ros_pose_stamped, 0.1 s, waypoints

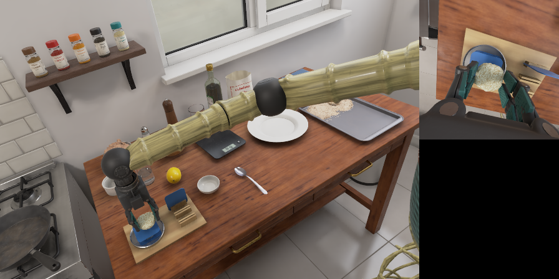R 843 179 946, -2 0 -100, -51 -86 1, 55. Base. Camera 292 495 1632, 48 -64 -60, -85 -49 -16
pose: {position: {x: 0.8428, y: 0.1786, z: 0.9460}, orientation: {x: 0.964, y: -0.266, z: -0.009, w: 0.001}}
gripper: {position: 0.0548}
base: {forward: 0.0000, left: 0.0000, turn_left: 0.000}

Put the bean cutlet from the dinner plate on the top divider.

pose: {position: {x: 0.8495, y: 0.1871, z: 0.9220}, orientation: {x: 0.964, y: -0.266, z: -0.002, w: -0.002}}
gripper: {position: 0.0545}
base: {forward: 0.0005, left: 0.0000, turn_left: 0.000}
